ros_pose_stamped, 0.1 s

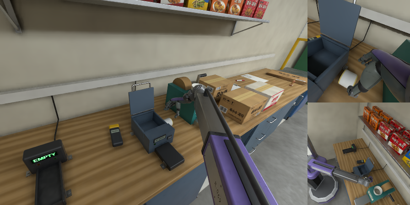R 812 201 110, -29 25 -92, 64 77 0, 82, tips 15 -1 122, 21 96 121, 4 96 123, -12 97 120, -28 96 101. Camera 57 199 632, 84 13 -52, 20 -98 8
pose: {position: {x: 0.8120, y: 0.2011, z: 0.1100}, orientation: {x: -0.334, y: -0.922, z: -0.068, w: 0.184}}
gripper: {position: 0.0823}
thumb: {thumb_x: 0.0150, thumb_y: -0.0011, thumb_z: 0.1221}
index: {index_x: 0.0212, index_y: 0.0959, index_z: 0.1214}
middle: {middle_x: 0.0040, middle_y: 0.0964, middle_z: 0.1229}
ring: {ring_x: -0.0125, ring_y: 0.0967, ring_z: 0.1196}
little: {little_x: -0.0283, little_y: 0.0959, little_z: 0.1015}

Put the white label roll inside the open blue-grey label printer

pose: {position: {x: 0.8068, y: 0.2056, z: 0.0966}, orientation: {x: -0.334, y: -0.922, z: -0.068, w: 0.184}}
gripper: {position: 0.0782}
thumb: {thumb_x: 0.0149, thumb_y: 0.0019, thumb_z: 0.1221}
index: {index_x: 0.0212, index_y: 0.0934, index_z: 0.1219}
middle: {middle_x: 0.0040, middle_y: 0.0934, middle_z: 0.1229}
ring: {ring_x: -0.0125, ring_y: 0.0942, ring_z: 0.1196}
little: {little_x: -0.0283, little_y: 0.0939, little_z: 0.1030}
